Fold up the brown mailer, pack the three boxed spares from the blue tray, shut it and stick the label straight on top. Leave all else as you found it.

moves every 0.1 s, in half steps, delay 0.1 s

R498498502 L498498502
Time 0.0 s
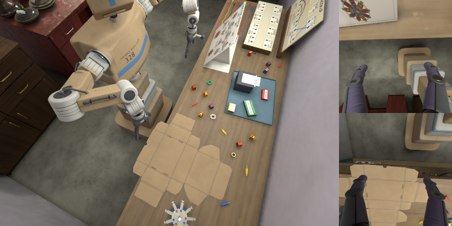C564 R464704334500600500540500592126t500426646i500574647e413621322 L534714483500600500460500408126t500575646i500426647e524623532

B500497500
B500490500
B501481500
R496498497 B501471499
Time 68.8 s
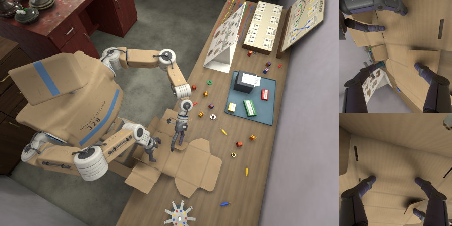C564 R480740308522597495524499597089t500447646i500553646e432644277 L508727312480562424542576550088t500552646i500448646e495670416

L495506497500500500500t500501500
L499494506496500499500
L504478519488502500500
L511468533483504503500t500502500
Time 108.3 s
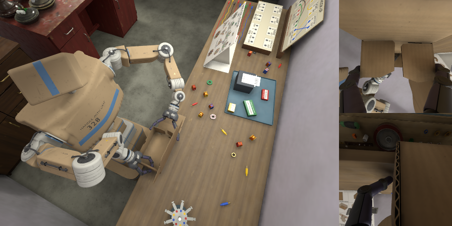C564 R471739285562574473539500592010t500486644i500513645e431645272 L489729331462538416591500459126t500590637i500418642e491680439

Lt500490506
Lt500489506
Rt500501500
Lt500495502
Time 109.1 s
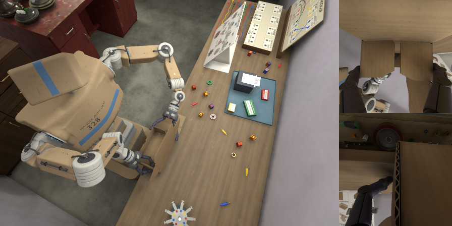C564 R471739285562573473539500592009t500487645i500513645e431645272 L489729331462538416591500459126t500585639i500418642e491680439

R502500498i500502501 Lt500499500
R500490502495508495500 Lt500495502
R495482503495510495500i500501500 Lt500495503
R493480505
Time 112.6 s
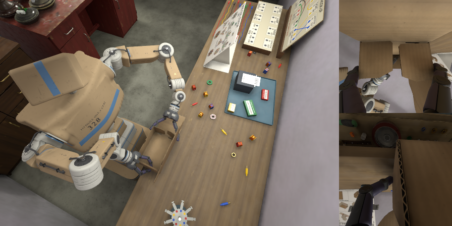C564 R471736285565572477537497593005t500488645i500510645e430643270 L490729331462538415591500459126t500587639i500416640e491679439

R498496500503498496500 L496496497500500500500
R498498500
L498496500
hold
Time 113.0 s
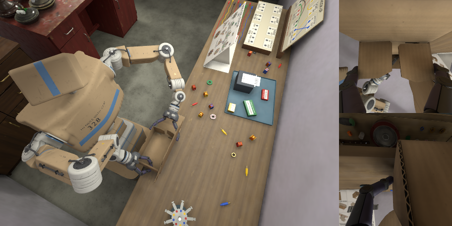C564 R471736285566572478536495593005t500489645i500510645e429643268 L489729331462538415591500459126t500584638i500415640e491680439

hold
R496500499i500487495
R496502499498502502500t500506497i500490496
R498506500496504501500t500505498i500492497
R500510502496506501500t500504499i500493498
R498512502493506503500t500503499i500494498
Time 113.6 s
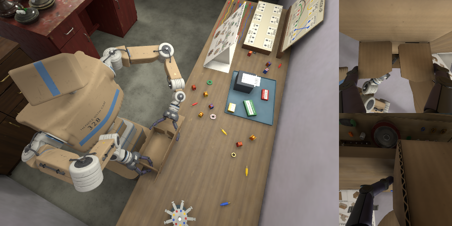C564 R471737285566572477537496593005t500489645i500510645e430644270 L489729331462538415591500459126t500584638i500415640e491680439

R498512500493506503500i500495498
R498510500495506503500
R498512500496506501500i500493497
Rt500504499i500491497
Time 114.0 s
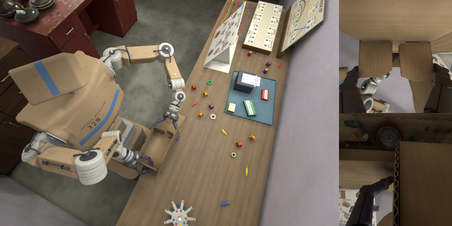C564 R471739285563572472541500591006t500489645i500511646e432645274 L489729331462538415591500459126t500584638i500415640e491680439

R500510500t500505498
Ri500489496
Rt500506497i500488495
hold
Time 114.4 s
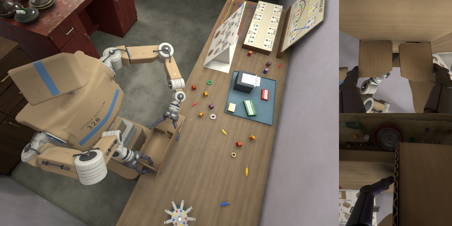C564 R471739285563573471541501591005t500490645i500511646e432646274 L489729331462538415591500459126t500584638i500415640e491680439

hold
Rt500512495i500480491
R500510498t500519489i500470482
R500512498t500521488i500467480
Rt500521488
R500512500
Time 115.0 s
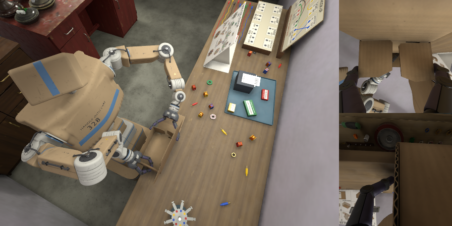C564 R471739285562573472541501591003t500491644i500511645e432646273 L489729331462538415591500459126t500584638i500415640e491680439

hold
R500514500
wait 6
R500510500 Lt500499501i500501501
R500508500498502500500 Lt500499500i500500501
R500504498 L500498498t500502498i500498498
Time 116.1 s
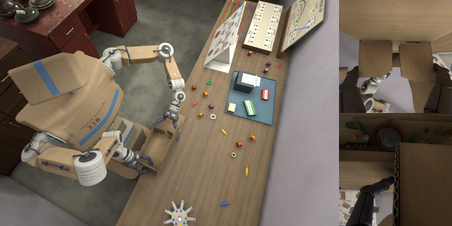C564 R471739285562573472541500591003t500491644i500510645e432646273 L489729331462538415591500459126t500584638i500415640e491680439

R500500498500500500500 L501498496t500505496i500496496
R503498496500500502500 L503496495t500511492i500484489
R507500495500500502500 L505496495t500512492i500484489
R509500494501502504500 L508496493t500510494i500489493
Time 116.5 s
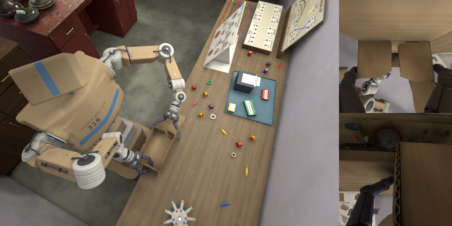C564 R471739285561575474540500592003t500491644i500510645e431645270 L490729330462538415591500459126t500590634i500409636e491680438

R509500494501502504500t500519490i500470483 L506498493t500506496i500496497
R508500493501500504500t500521488i500467480 L503498495t500504498
R505498497t500516492i500474486 L503498496
R502498498i500473485
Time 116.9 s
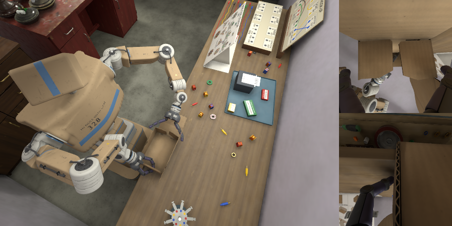C564 R473739284558577474540500592003t500491644i500510645e429645267 L492729329462538415591500459126t500600627i500398629e492680437

Rt500511495i500481491 L498498498498500500500
Rt500508497i500485494 L498498500
hold
Rt500509496i500485493
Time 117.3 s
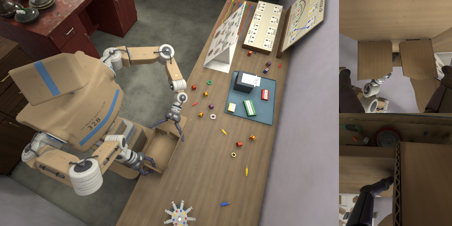C564 R474739284558578475540500592004t500490645i500511646e429645266 L492729329462537415591500459126t500602627i500398628e492680437

R496500499500502500500t500508496i500486494
Rt500504498i500494497
Rt500499500i500501500
Rt500497500i500502500
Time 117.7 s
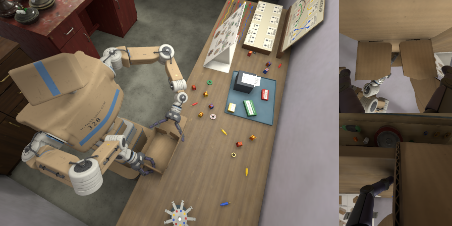C564 R474739284558578475541500591005t500490645i500511646e429645266 L492729329462537415591500459126t500602627i500398628e492680437

R498498500t500496500i500503500
hold
hold
hold
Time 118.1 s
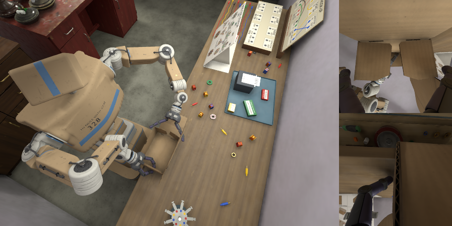C564 R474739284557578475541500591012t500486645i500515646e429645266 L492729329462537415591500459126t500602627i500398628e492680437

hold
R498496498
R498494498
R498494500
hold
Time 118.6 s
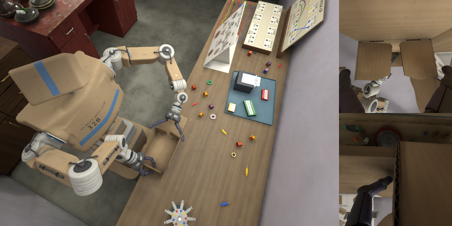C564 R474739283557578475541500591014t500485645i500516646e429645266 L492729329462537415591500459126t500602627i500398628e492680437

R496496499i500498499
Rt500501500
hold
Ri500497499
Rt500499501i500499500
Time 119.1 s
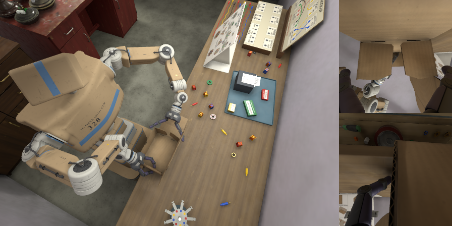C564 R474739283557578474541500591015t500485645i500516646e429644266 L492729329462537415591500459126t500602627i500398628e492680437

Rt500502500i500495499
R496496501t500505498i500492497
R494494501500502498500
R494492501501502496500t500506498i500493498
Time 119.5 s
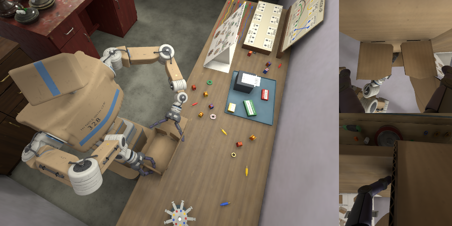C564 R474738284557578474541500591011t500486645i500513645e429644266 L492729329462537415591500459126t500602627i500398628e492680437

R494492501501502496500
Ri500496499
Ri500495499
Rt500504499
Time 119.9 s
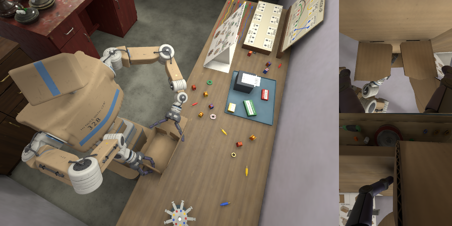C564 R473738284559577474542499591006t500489645i500511646e429644267 L492729329462537415591500459126t500602627i500398628e492680437

hold
hold
Rt500504499i500494498
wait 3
R498502500498502498500i500495499
R498506500497502495500
R500508500493504494500t500503499
R500508500493504494500i500495498
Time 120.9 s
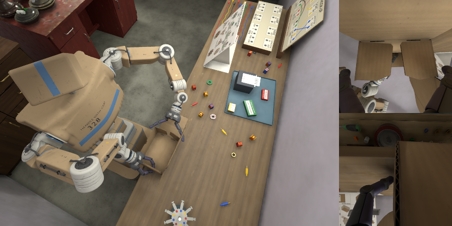C564 R473738284559576472543499590006t500489645i500511646e430645269 L492729329462537415591500459126t500602627i500398628e492680437

R502508502495504495500t500504499i500494498
R502510500495502495500t500504498i500493497
Rt500505498i500492497
Rt500506498i500490496
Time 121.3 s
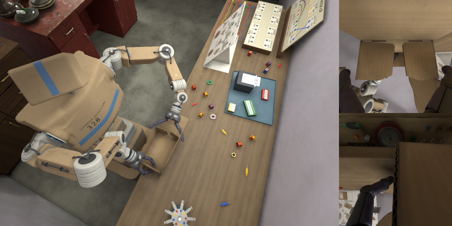C564 R473739284561573470544501590005t500489645i500511646e431646272 L492729329462537415591500459126t500602627i500398628e492680436

Rt500507497i500489495
hold
hold
R502510500 Lt500492507i500510506
L498496498t500488510i500513509
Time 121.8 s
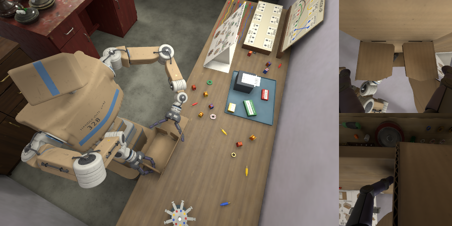C564 R473739284561574470543501590004t500490645i500511646e431646272 L492729329462537415591500459126t500602627i500398628e492680436

L500496498500502500500t500489509i500513508
L501498496500504500500t500493505i500511507
L499498496t500497502i500500499
Lt500493504i500505503
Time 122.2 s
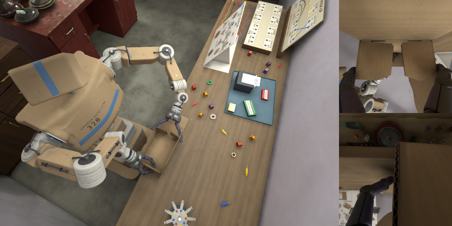C564 R474739284561574470543501590005t500489645i500510646e431646271 L493729329461537416591500458126t500592635i500410637e492680435

L497498495500502498500t500488506i500512506
Li500514507
Lt500486507i500518507
Li500514506
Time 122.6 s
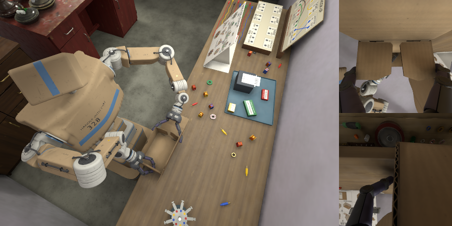C564 R474739284561574470543501590005t500489645i500510645e431646272 L493729328461537416591499458126t500588637i500414638e492680435

hold
Lt500488506i500507503
hold
hold
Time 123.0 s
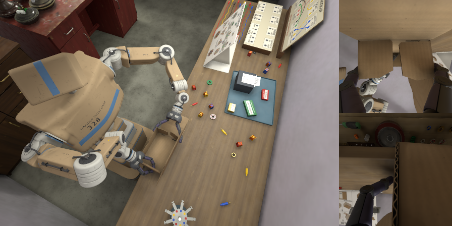C564 R474739284561573470543501590004t500489645i500510645e431646272 L494729328461537416591499458126t500586638i500419640e492680435

hold
Lt500503500i500491496
Lt500501501i500488494
Lt500499502i500488494
Li500495497
Li500502501
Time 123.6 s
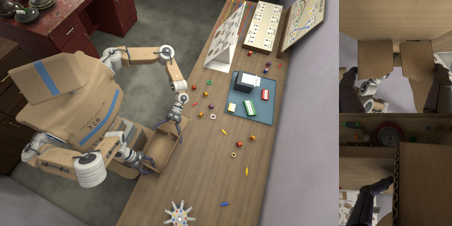C564 R474739284561573470544501590004t500489645i500510645e431646272 L493729328461537416591499458126t500590637i500409636e492680435

L494498499t500496503i500505502
Lt500498502i500505502
Lt500499501
Lt500501500i500501501
Lt500502499
Lt500502498
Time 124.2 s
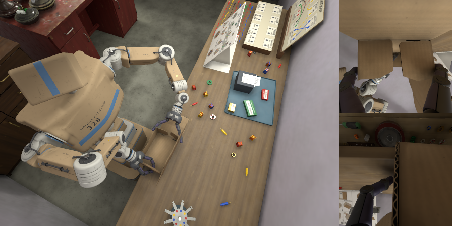C564 R474739284561573470543501590004t500489645i500510645e431646272 L493729328461537416591499458126t500592637i500413637e492680435

Lt500501498
R498498500500500500500
Lt500498501
Lt500497502
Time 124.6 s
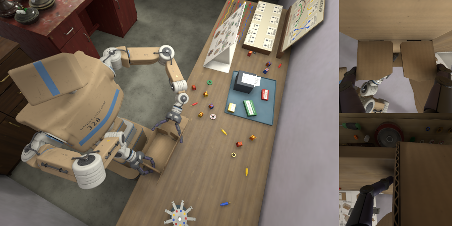C564 R473739284560575471543500590005t500489645i500511646e431646271 L493729328461537416590500457126t500594634i500413637e492680435

Lt500495504i500501500
Lt500494505
R496498499500500500500 Li500502500
hold
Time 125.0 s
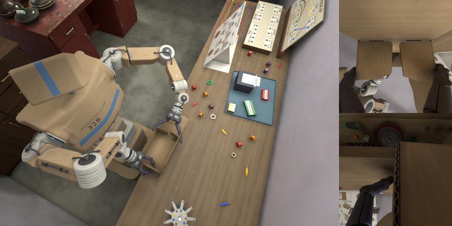C564 R474739284560574470543501590005t500489645i500511646e431646271 L493729328461537416591499458126t500591637i500413637e492680435

R498498500
Li500501501
Li500501502
Rt500504499i500494498
Rt500501500i500499500 Li500501502
Rt500498500i500502500 Li500502502
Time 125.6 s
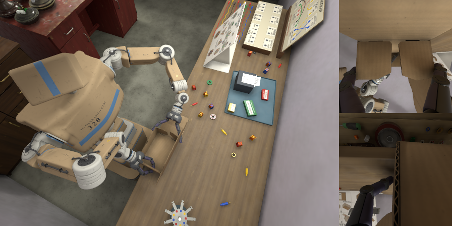C564 R473739284560574471543501590005t500489645i500511646e431645271 L493729328461537416591499458126t500590638i500413637e492680435

Ri500502500 Li500503502
Li500504502
Li500504501
hold
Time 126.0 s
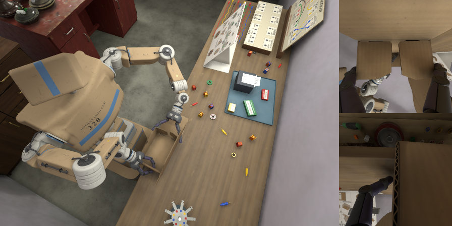C564 R473739284560574471543501590010t500487645i500513646e431645271 L493729328461537416591499458126t500590638i500413638e492680435

Ri500499499
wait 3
Rt500500499
Ri500498499
hold
hold
Rt500502501i500502501 L494498499i500498499
L492498498i500497499
Rt500497501 L492498500i500496499
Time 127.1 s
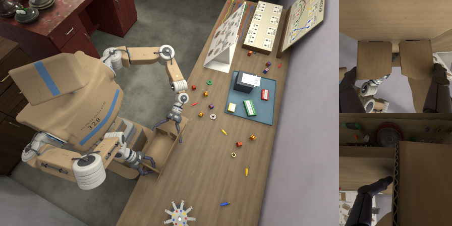C564 R473739284560574471543500590011t500487645i500514646e431645271 L493729328461537416591499458126t500590638i500414638e492680435

Rt500501499i500493498 Li500498500
Rt500505497i500488495 L492498498i500501501
Rt500509496i500484493 Li500503501
Ri500488495
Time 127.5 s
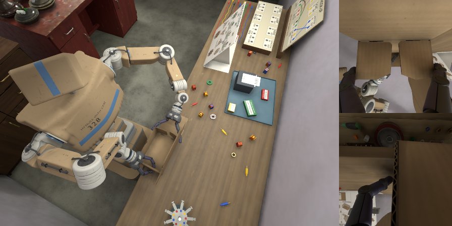C564 R473739284560574471543500590008t500487645i500512645e431645271 L493729329461537416591499458126t500589638i500410637e492680435

R496498499500500500500t500508497 L498496500500500500500i500502500
Li500502500
R498498500t500508497 L496498499i500503500
Rt500508497 Li500504501
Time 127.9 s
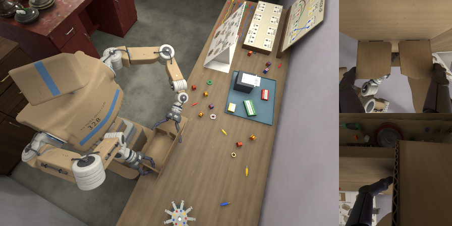C564 R473739284560575472542500591005t500488644i500510644e431645270 L493729329461537416591499458126t500589639i500412637e492680436

Li500504502
Li500503503
hold
R500504498497504495500 L495498497502502500500
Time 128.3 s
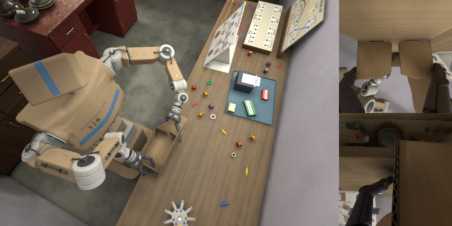C564 R473739284560575471543500590005t500489645i500510645e431645270 L493729329461537416591499458126t500589639i500414637e492680436

R502510498493506492500 L493498494502504500500
R502510500
Ri500488495
hold
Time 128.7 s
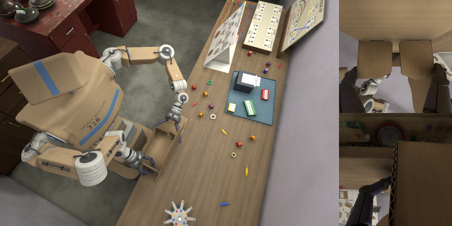C564 R473739284561573469544501590004t500489644i500510645e432646273 L492729329460538416590499457126t500589638i500414638e492679435

hold
Li500498499
Li500497498
R502510498t500507497i500490496 Li500496498
R500510498 Li500498499
Rt500506498i500491497 L494498499i500501500
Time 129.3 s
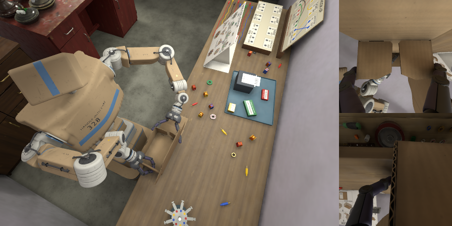C564 R473739284560574470544501590004t500489644i500510644e431646272 L493729328461538416590500457126t500589638i500411637e492680435

Li500502501
hold
hold
R498498500500500500500 L498498500500500500500
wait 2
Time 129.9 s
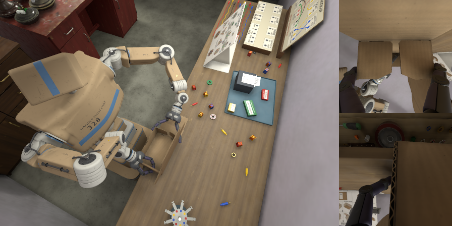C564 R473739284560575470544501590005t500488645i500510645e431646271 L493729329461538416590500457126t500589639i500413637e492680435

hold
hold
R498506498495502495500 L493498496
R500512498493504492500 L491498496500502500500
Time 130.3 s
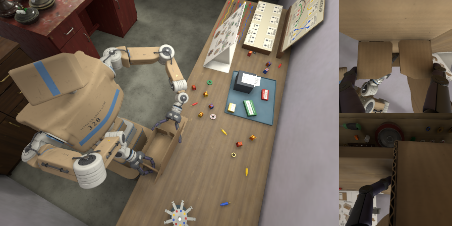C564 R473739284560574470544501590005t500488645i500510645e431646271 L493729329461537416591500457126t500588639i500413637e492680435

R498512498
R500514498497502495500
L495500497502502500500
hold
